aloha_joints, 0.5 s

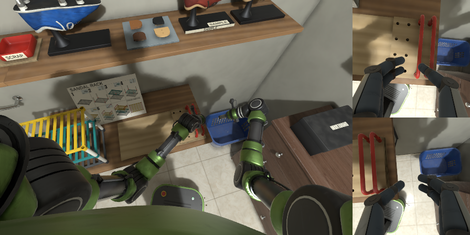R joints 13 16 77 46 -99 49, 607 -218 168, 39 17 -91, 40 -91 0, 28, tips 0 -23 146, 12 22 146, -12 22 147. L joints -33 4 93 6 -51 136, 535 -19 166, 39 17 -91, 41 -91 0, 28, tips 0 23 146, 12 -22 147, -12 -22 146. Torso joints 816. Base. Camera 93 19 985, 49 7 -87, 15 -99 1
[-0.570, 0.063, 1.623, 0.104, -0.890, 2.368, 0.22, 0.000, 0.023, 0.146, 0.012, -0.022, 0.147, -0.012, -0.022, 0.146, 0.222, 0.275, 1.349, 0.808, -1.730, 0.863, 0.22, 0.000, -0.023, 0.146, 0.012, 0.022, 0.146, -0.012, 0.022, 0.147, 0.816, 0.000, 0.000, 0.000]

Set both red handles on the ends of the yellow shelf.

[-0.574, 0.067, 1.617, 0.100, -0.889, 2.372, 0.22, 0.000, 0.023, 0.145, 0.012, -0.022, 0.146, -0.012, -0.022, 0.146, 0.226, 0.277, 1.343, 0.808, -1.731, 0.858, 0.22, 0.000, -0.023, 0.146, 0.012, 0.022, 0.147, -0.012, 0.022, 0.147, 0.816, 0.000, -0.001, -0.001]
